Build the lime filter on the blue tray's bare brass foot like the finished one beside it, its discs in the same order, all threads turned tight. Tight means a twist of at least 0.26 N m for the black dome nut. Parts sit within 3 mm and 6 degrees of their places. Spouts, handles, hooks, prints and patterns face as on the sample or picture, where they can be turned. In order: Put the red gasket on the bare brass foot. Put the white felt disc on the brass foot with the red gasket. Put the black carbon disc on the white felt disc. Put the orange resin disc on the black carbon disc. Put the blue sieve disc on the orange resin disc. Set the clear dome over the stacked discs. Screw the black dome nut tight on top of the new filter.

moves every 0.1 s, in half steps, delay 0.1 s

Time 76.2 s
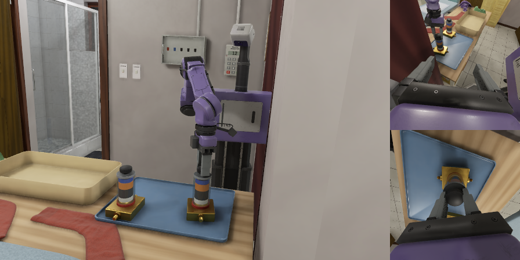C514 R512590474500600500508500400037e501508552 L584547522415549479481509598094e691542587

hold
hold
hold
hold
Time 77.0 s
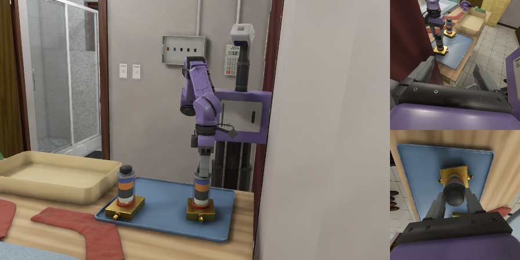C514 R512590474500600500519500402048e499508552 L584547522415549479481509598094e691542587

R498500502500378500500
R500500500502372500500
R500500500502372500500
R500500500500372500500
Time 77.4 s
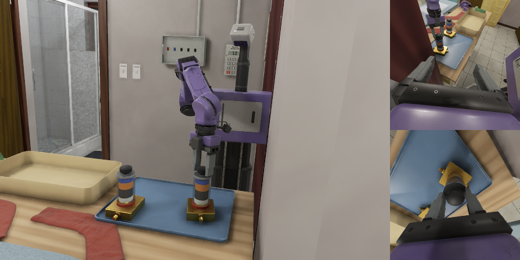C514 R512590474500600500582500443048e492509551 L584547522415549479481509598094e691542587

R500500500500372500500e454518493
R500500500500372500500
R500500500500372500500
R500500500500374500500
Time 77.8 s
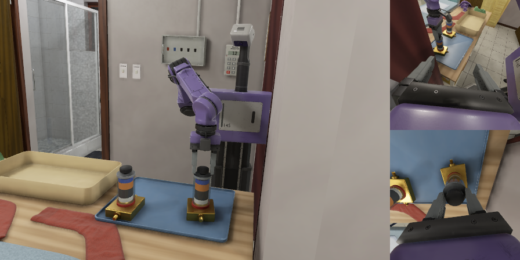C514 R512590474500600500598500519048e485513550 L584547522415549479481509598094e691542587

R500500500500374500500
R500500500502372500500e465528491
R500500500500372500500
R500500500500372500500
